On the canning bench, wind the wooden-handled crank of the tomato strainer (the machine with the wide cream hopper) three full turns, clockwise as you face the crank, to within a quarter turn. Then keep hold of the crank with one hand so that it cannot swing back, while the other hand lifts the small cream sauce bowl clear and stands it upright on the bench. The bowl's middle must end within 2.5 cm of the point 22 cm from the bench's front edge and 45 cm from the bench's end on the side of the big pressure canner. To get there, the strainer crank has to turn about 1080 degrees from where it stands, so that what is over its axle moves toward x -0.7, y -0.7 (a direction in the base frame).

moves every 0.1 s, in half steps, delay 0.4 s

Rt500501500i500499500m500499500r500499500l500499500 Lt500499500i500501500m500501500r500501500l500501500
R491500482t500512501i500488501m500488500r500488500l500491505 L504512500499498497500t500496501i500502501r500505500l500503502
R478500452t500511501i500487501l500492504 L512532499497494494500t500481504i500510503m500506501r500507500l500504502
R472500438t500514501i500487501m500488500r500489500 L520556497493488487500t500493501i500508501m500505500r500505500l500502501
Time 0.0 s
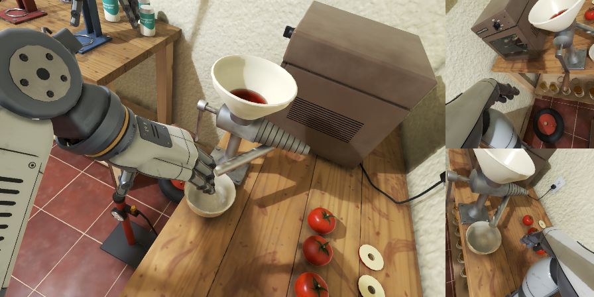C549 R490580300499600500594501534096t515488623i521606624m504606625r487607622l472604602e457563232 L447564388500600500406500465096t515512623i521394624m504394625r487393622l472396602e374551409

R472500440t500513500i500488500m500488500r500488500l501489503 L528578494490482481500t500496500i500506500m500506500r500505500l500502501
R482502461t500512500i500489500m500488500r500488500l500487502 L531590496489480478500i500505499m500510500r500505500l500505502
R492500485t500512500i500490500m500488500r500488500l500487501 L534594495488480476500t500498499i500504498m500506500r500506500
Rt500511500i500490500m500488500r500489500 L534594495488480476500t500492500i500507499m500510500r500505500l500504502
Rt500510499i500495499m500498499r500494500l500499499 L534594495489478478500t500489501i500502501m500502500r500505500l500504502
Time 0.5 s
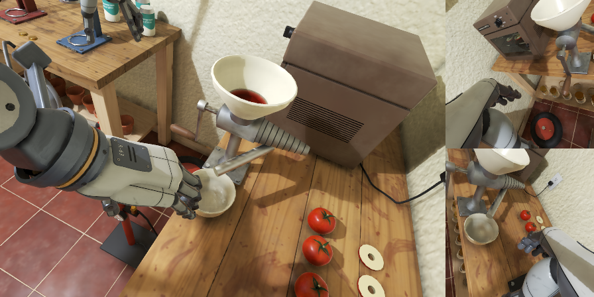C549 R486580290500600500594500534074t515502625i521591626m504593625r488593622l473593608e453564224 L450573387507600497409505459083t515500626i521404627m504399626r488400622l472400604e372554410

Rt500502500i500496500m500495500r500495500l500498500 L534594495489478478500t500496500i500504500m500505500r500505500l501510503
Rt500503500i500496500m500498500 L534592495488480476500t500497500i500505500m500506500r500506500l501511502e509542491
Rt501516497i500489498m500493499 L534594495488480476500t500493499i500508499m500512500r500512500l500509501e513548489
Rt500501500i500498500m500499500 L535594493489478478500t500491500i500510500m500511500r500512500l500506500e522556484
Rt500496500i500503500 L536590492489478478500t500492500i500504500m500505500r500505500l500505500e527560478
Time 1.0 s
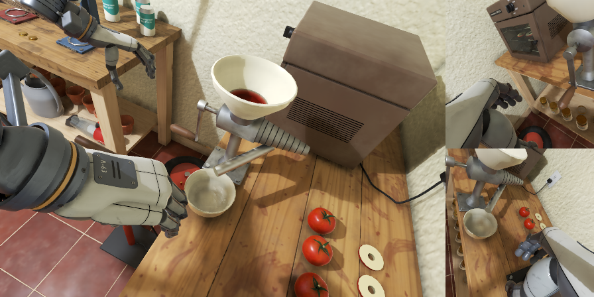C549 R484580286499600500594501534042t515520624i521576625m504578625r488577622l473579609e450563218 L461599386529595490421518441068t515493625i521410626m504410626r488408622l472406607e368565410

Ri500506501 L540582489491480479500t500497500i500505500m500503500r500503500l500503500
L538560488491484482500m500502499
L535530489493488487500t500491499i500507499m500504499r500502500
L524510492497492492500t500499500i500501500m500501500
L509504496i500499500m500499500
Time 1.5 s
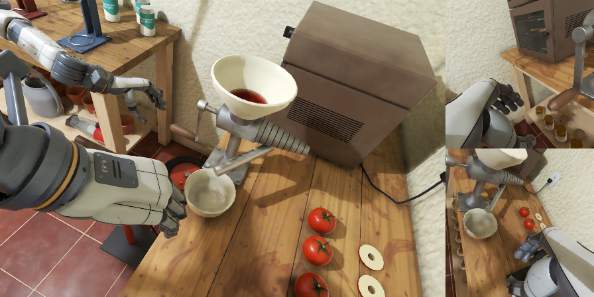C549 R484580286499600500594501534036t515522624i521572625m504574625r488575622l473577610e450563219 L471624383550586488439525425048t515485625i521421626m504422626r488421622l473420609e372579406

hold
hold
L503500499
L514504494
L529508488t500497500i500503500m500504500r500504500l500504500
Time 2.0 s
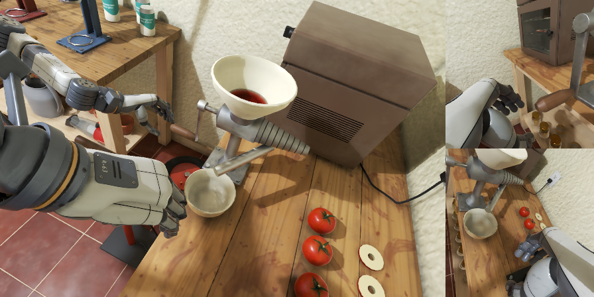C549 R484580286499600500594501534040t515519624i521574625m504575625r488575622l473577610e450563219 L477630381558581489447527420043t515482625i521424625m504423625r488422622l472420609e378588401

L541512483t500495499m500501500
L543516482t500495500i500504500m500504500r500504500l500505500
L546516481t500496500i500505500m500504500r500505500l500506500
L544514480t500491500i500510500m500510500r500511500l500511500
L543512482t500499500i500501500m500499500r500505500l500504500e541504474
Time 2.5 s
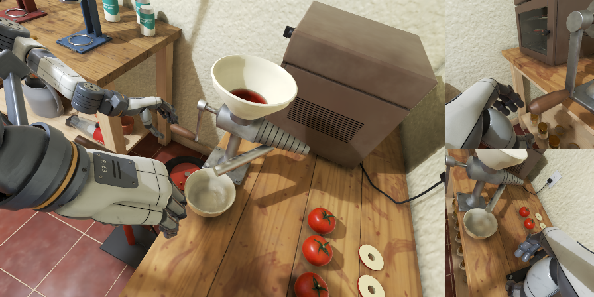C549 R484580286499600500594501534040t515519624i521574625m504575625r488575622l473577610e450563219 L482632379558581489447527420042t515482625i521425625m504425625r488424622l472423609e381590399

L541510483t500494499i500503499m500501500r500504500l500503500
L532508487t500492500i500505500m500509500r500505500l500505500
L519506490t500490500i500511500l500505500
L509502496t500492500m500511500r500505500l500505500
Lt500495498i500503499m500501499r500505500l500504500
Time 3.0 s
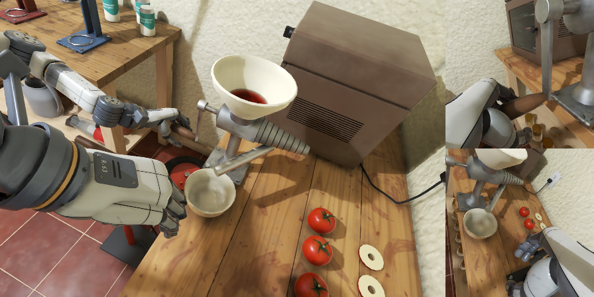C549 R484580286499600500594501534040t515519624i521574625m504575625r488575622l473577610e450563219 L494636374558581489447527420028t515474624i521432625m504430625r488434622l472432609e392593392

Lt500498500i500502500m500503500
Lt500497499i500503499m500501499
Lt501492497i500506498m500504499
L502500505t500502500i500499500m500499500
L513496527t500498500i500501500m500501500
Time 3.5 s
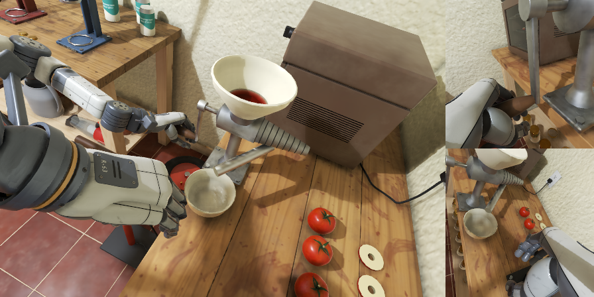C549 R484580286499600500594501534040t515519624i521574625m504575625r488575622l473577610e450563219 L498637373558581489447527420007t516463623i521442625m504441625r488441622l472439609e396594388

L526490554t500494498i500503499m500502499
L541468585t501487496i500507498m500504499r500504500l501505500
L547440604t501489496
L544406597t501495498i500503499m500501500r500504500e521434525
L533384571t500504501i500499500m500498501l500502500e518426525
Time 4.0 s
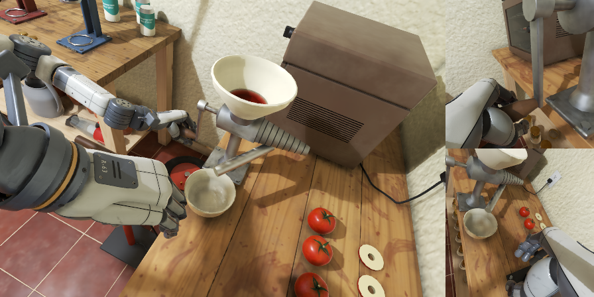C549 R484580286499600500594501534040t515519624i521574625m504575625r488575622l473577610e450563219 L500636376558581489447527420002t516461623i521444624m504443624r488443622l472440609e397593388

R498500499 L517366541t500508503i500497501m500497502r500496500l500496500
L502360510t500508503
L488360476t500505502
L473372448t500501501e497448514
L461396414t500499500e500454509
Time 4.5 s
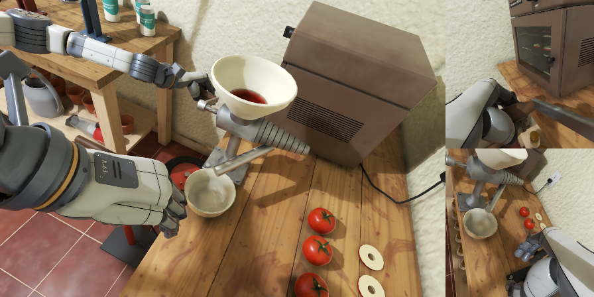C549 R484580286499600500594501534040t515519624i521574625m504575625r488575622l473577610e450563219 L510614399558580489447527420000t515459622i521446624m504445624r488447622l473445609e401580393

L450420384499504502500t500498500i499511498
L442458366t500497499i499516496
L437496361i498517496
L441530372i499510497
L446564379e528530472
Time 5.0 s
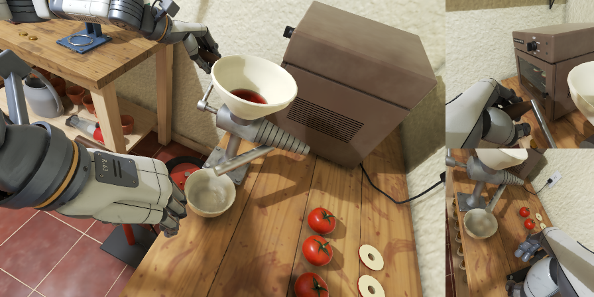C549 R484580287499600500594501534040t515519624i521574625m504575625r488575622l473577610e450563218 L505579388559580490449528419014t515466625i522430628m504443626r488443622l473441609e401565398

L453594396e526542468
L463616420i500500501e517558468
L479632450500500500500i500498501e501568476
L492640480i500497501e488566485
L510638516i501496500e475556496
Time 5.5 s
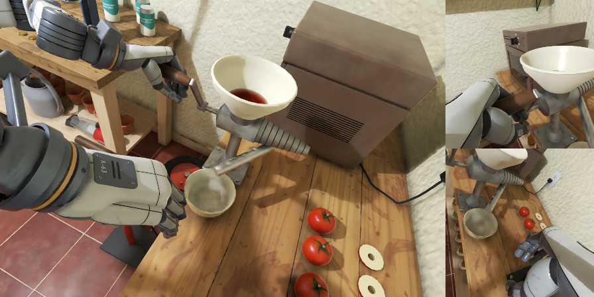C549 R484580286499600500594501534040t515519624i521574625m504575625r488575622l473577610e450563218 L489584354558580488447527420002t515463624i520449623m504443626r488443622l473441609e406567393

L522628548i501496501e469544504
L536610578e469528511
L547584604i500498501e476512515
L557552625e484494517
L560516631e493480517
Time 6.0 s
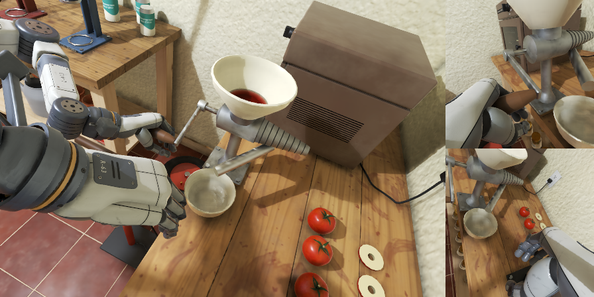C549 R484580286499600500594501534040t515519624i521574625m504575625r488575622l473577610e450563219 L487621349558581489447527420003t515463624i521446624m504443626r488443622l473441609e406583388

L560476631e502466517
L556444622e510456516
L548410606e510440519
L537386585
L524368553
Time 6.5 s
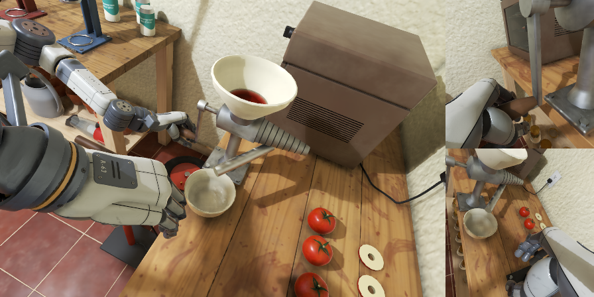C549 R484580286499600500594501534040t515519624i521574625m504575625r488575622l473577610e450563218 L500637378558581489446527420005t515464624i521443626m504443626r488443622l473441609e401585391

L511358522t501498500
L493360487e491430518
L479364458e487432516
L465384425t501496499e491446509
L452410394t500499500i499509498e494458503
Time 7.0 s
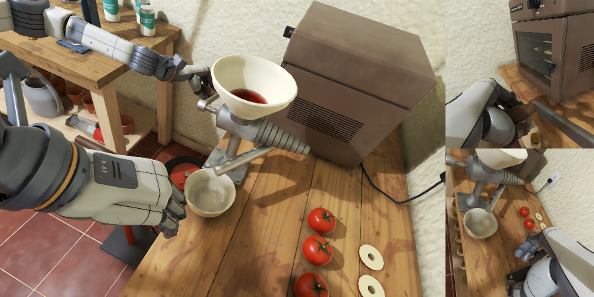C549 R484580286499600500594501534040t515519624i521574625m504575625r488575622l473577610e450563219 L511609400558581489447527420007t514465625i521443626m504443626r488443622l473441609e403570396

L443448368i499516496m500502499
L438488359i498520495
L441516367t500501500i499514496
L443550375e537516472
L451584391e538528470
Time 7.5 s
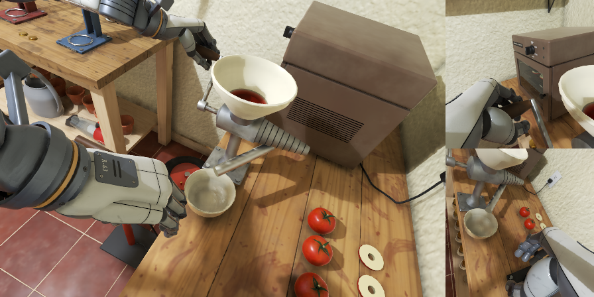C549 R484580286499600500594501534040t515519624i521574625m504575625r488575622l473577610e450563219 L502577384559580490448528419010t515462624i522432628m504442626r488443622l473441609e400554399

L460608412i500501500
L473628443i500499500
L488638471i501497501e511572479
L504640505i501496501e497564489
L517634536i501495502e485558499
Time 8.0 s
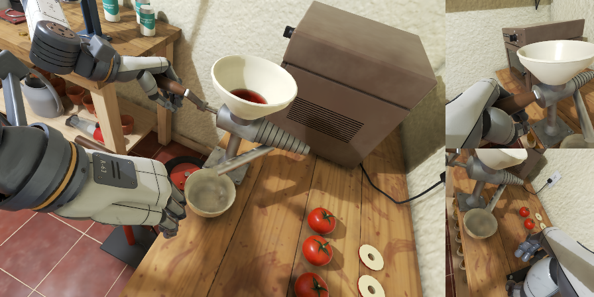C549 R484580286499600500594501534040t515519624i521574625m504575625r488575622l473577610e450563218 L488589351558580489447527420002t515464625i520450623m504443625r488443622l473441609e407556393

L532618569i500496501e477544509
L544592593e476528512
L554560616e478512516
L558530630e484496517
L560490631e492480516
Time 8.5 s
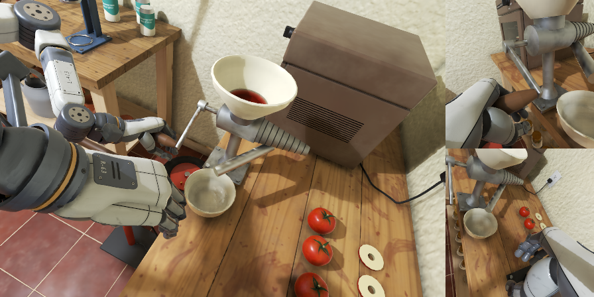C549 R484580286499600500594501534040t515519624i521574625m504575625r488575622l473577610e450563218 L488625351558581489446527420004t515464625i521445625m504443625r488443622l473441609e409574389

L559454628t499499499e497464514
L552420613e502448514
L543392595t499498499
L527372564t500498500
L515358535e491420518
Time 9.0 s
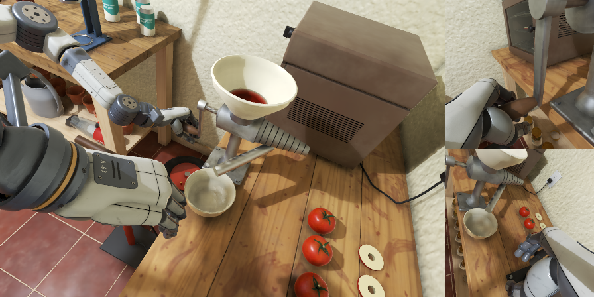C549 R484580286499600500594501534040t515519624i521574625m504575625r488575622l473577610e450563219 L502635382558581489446527420005t515464625i521444625m504443625r488443622l473441609e405576392

L499358497e484418514
L484362467e480426512
L468378436t501496499e477434509
L457400405t501498500
L445436376t501500500i499514497
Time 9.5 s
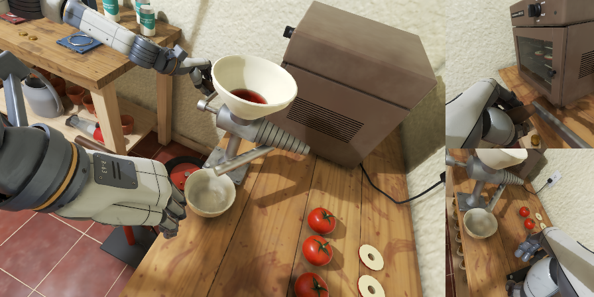C549 R484580286499600500594501534040t515519624i521574625m504575625r488575622l473577610e450563218 L511604400558580489447527420006t514465625i521444625m504443625r488443622l473441609e404559396

L438470359i499517497
L439508366t500501500i499515496e519480481
L442540373i499509497
L448572387
L455600404i500502499
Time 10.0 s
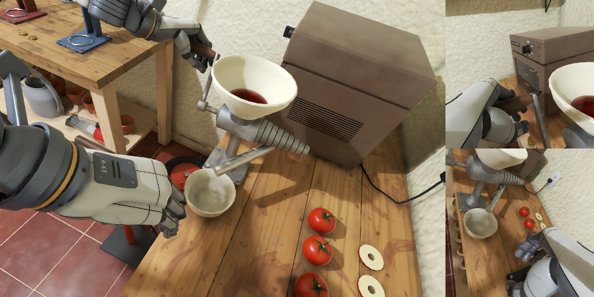C549 R484580286499600500594501534040t515519624i521574625m504575625r488575622l473577610e450563219 L500577378559580489448527419006t515462624i521439626m504443625r488443622l473441609e399543398

L469620434i501500500e547554466
L483634459t500506500i501492501m500494500r500494500l500494500e538566470
L500638496t500507500i500488502m500493500r500493500l500493500e523574483
L514638525i500489502e502586496
L528618558e483580511
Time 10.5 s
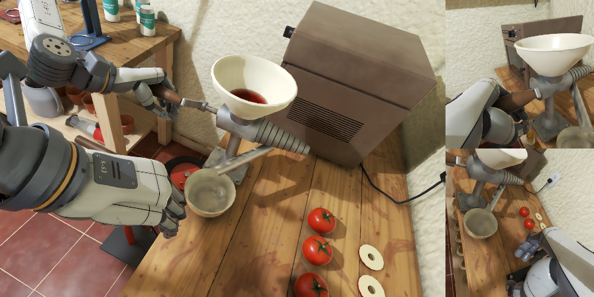C549 R484580286499600500594501534040t515519624i521574625m504575625r488575622l473577610e450563219 L486593349558580489447527420001t515463624i520449623m504443625r488443622l473441609e409546391

L540600584i500497500e469570520
L545570600i500499500e468548522
L545538600
L536512582
L524498558
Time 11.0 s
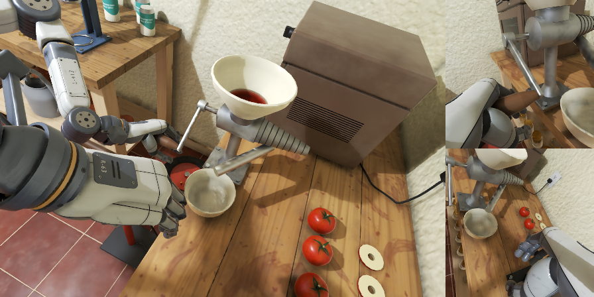C549 R484580286499600500594501534040t515519624i521574625m504575625r488575622l473577610e450563219 L489629354558581488446527420018t515470624i521437625m504436625r488436622l473434609e412566387

L505484525
L487474502i500505500m500505500r500506500l500505500
L481468492
L484470492i500505500m500505500r500506500l500505500
L492482498t500501500i500505500m500505500r500506500l500505500
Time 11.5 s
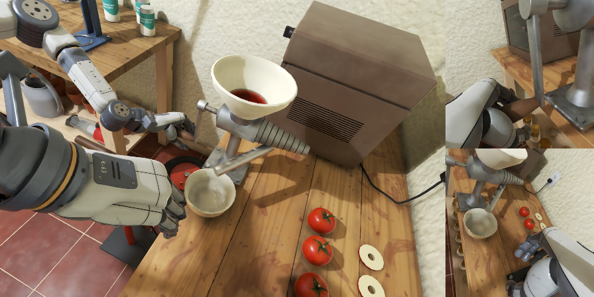C549 R484580286499600500594501534040t515519624i521574625m504575625r488575622l473577610e450563219 L498636374558581489447527420019t515470624i521436625m504436625r488436622l473434609e407573391

L498494499i500505500m500505500r500506500l500505500
Li500505500m500505500r500506500l500505500
Li500505500m500505500l500505500
Lt500495499i500502499m500501499r500504499l500505500
Lt501489498i499505498m500501499
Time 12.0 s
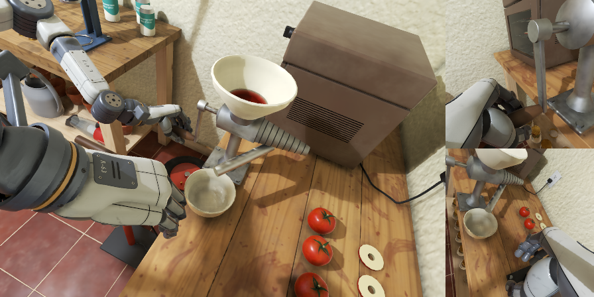C549 R484580286499600500594501534040t515519624i521574625m504575625r488575622l473577610e450563219 L494630373558581489447527420012t515470624i521443626m504443626r488444622l472441609e404569394

R501502503502500501500 Lt500492498i499503498m500499499
R497504510505500503500 Lt500493499i500505499m500501500r500502500l500502500
R494508520508498506500 Li500505498
R491510529514498512500 Li500506498
R491514538519500515500e503508506 Lt501493498
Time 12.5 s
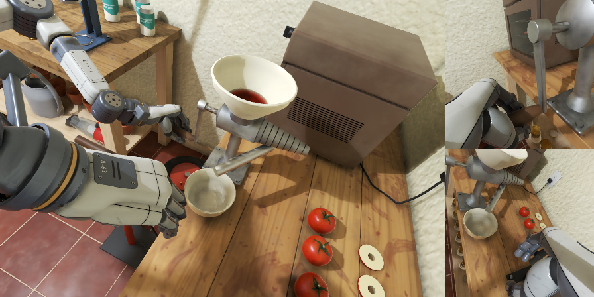C549 R484580286499600500594501534040t515519624i521574625m504575625r488575622l473577610e450563219 L494630372558581489447527420005t515467624i521446625m504448625r488450621l472448609e404569394

R487516547525500517500e502508505 Lt501491498i500506498
R482516556531500523500e502512505 Lt501490497i499507497m500501499
R476516562534500529500e503516508 Lt501489497i499508497m500502499
R474514567538504536500e503518511 Lt501487496i499509497
R472508576544506541500e502520513 Lt501486496i500510496m500502499
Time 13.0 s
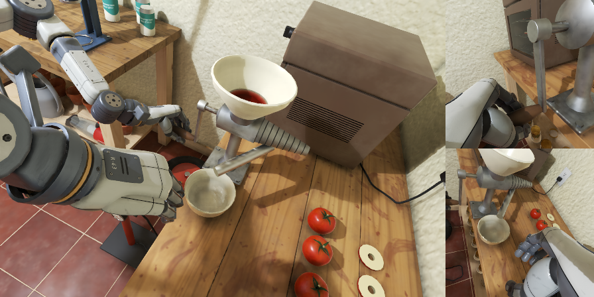C549 R482583294490599513594505535040t515519624i521574625m504575625r488575622l473577610e450565220 L494630372558581489447527420004t515467624i521446625m504449625r488452621l472450609e404569394

R470502579546510546500e502524513 L499498502
R471494577549514553500e502526514 Lt501487496i499510496
R475488577552518561500e500530513
R485480571551520567500e499532515
R496474568553524575500e496536516
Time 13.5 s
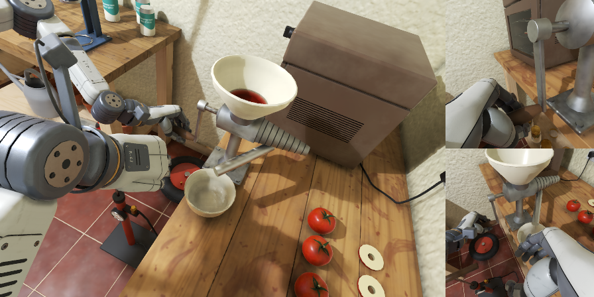C549 R474585315461579547590523537040t515519624i521574625m504575625r488575622l473577610e451570223 L494630372558581489447527420001t515465623i521447625m504451623r488452621l472450609e404569394

R513470561553530580500e495536518
R529474552552534586500e493536517
R548482538551536592500e492538516
R567492526551540597500e489540517
R579504512550542603500e487538516
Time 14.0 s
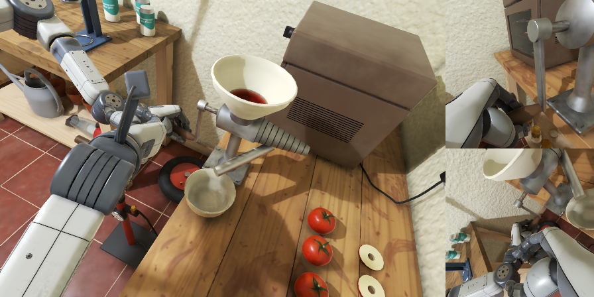C549 R469578336444514581572557540040t515519624i521574625m504575625r488575622l473577610e451578227 L494630373558581489447527420001t515465623i521446625m504451623r488452621l472450609e404569394

R574508500550540607500e486532513
R557500491549530605500e491522509
R540494489547520599500e494512503
R532502487548516598500e495510504
R527510483551514597500e495510504
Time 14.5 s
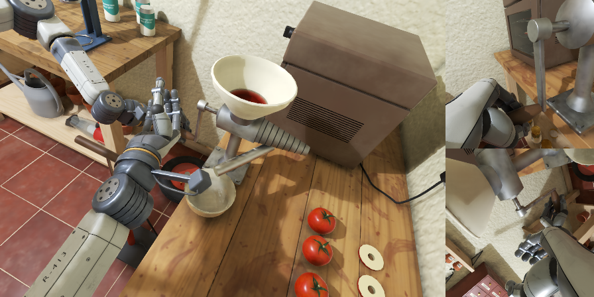C549 R488573344501442581522579557040t515519624i521574625m504575625r488575622l473577610e449588232 L494630373558581489447527420001t515465623i521446625m504451623r488452621l472450609e404569394

R523520483551512592500e495510502
R521528482551512592500e495510504
R516536482552514590500e495510504
R512542481552514586500e494510503
R505546482552516581500e494510503
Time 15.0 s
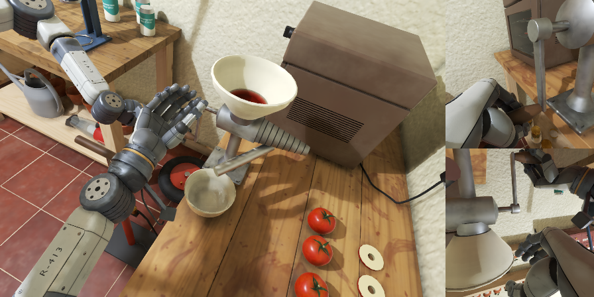C549 R501574339572447546474541588040t515519624i521574625m504575625r488575622l473577610e447593234 L494630373558580489447527420001t515465623i520446625m504451623r488452621l472450609e404569394

R499550484551516579500e494510503
R497552485549518575500e495508504
R492550485547520570500e495508504
R487548486544520563500e495508504
R484548487542520558500e496508503
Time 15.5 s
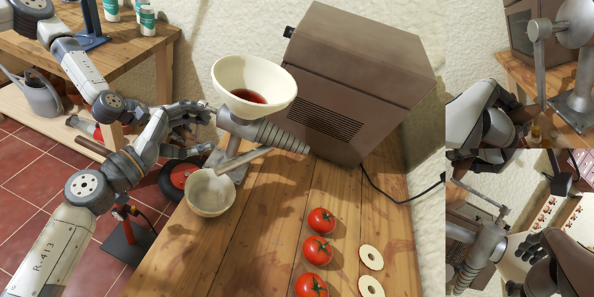C549 R505588333598505520482471594040t515519624i521574625m504575625r488575622l473577610e446595235 L494630373558580489447527420001t515465623i520446625m504451623r488452621l472450609e404569394

R482546486537522553500e496506503
R482546486535524550500e495506504
R481542488530522545500e495506504
R481542488526520541500e496506503 Lt500488496
R482536486521520533500e496506503
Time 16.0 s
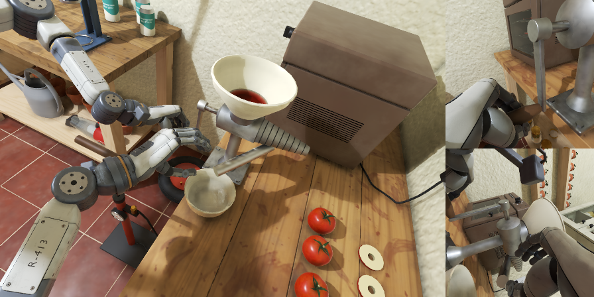C549 R502604329581556516529437572040t515519624i521574625m504575625r488575622l473577610e444598236 L494630373558580489447527420001t515465623i520446625m504451623r488452621l472450609e404569394

R483532489518520530500e498504504
R484526492515516524500e498502504
R489520492511514517500e499502502
R490516493509510514500e499502502
R493508496504506509500
